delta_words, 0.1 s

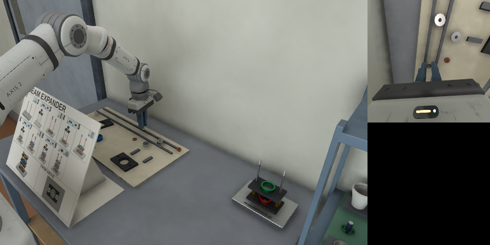R -167 578 973, 0 100 0, -46 0 -89, 13. Base. Camera 629, 0 51 86, 100 0 0

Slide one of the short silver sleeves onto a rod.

R right 26 up 24 near 25 tipaway 0 close 13 B500500500
